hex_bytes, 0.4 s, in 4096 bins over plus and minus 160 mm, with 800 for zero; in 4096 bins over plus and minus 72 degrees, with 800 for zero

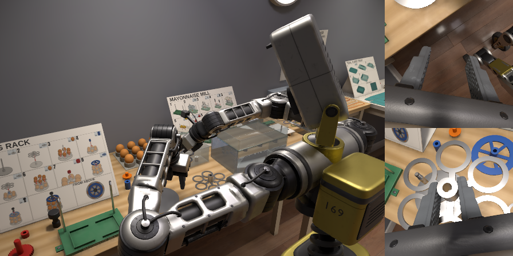R -67 531 969, -66 69 29, 40 0 91, 24. L -56 524 750, 7 94 34, 98 0 -22, 48. Base. Camera 1617, 0 41 91, 100 0 0

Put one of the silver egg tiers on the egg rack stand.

8CC68A8F8800800800FFC80080080080080080090F800800800
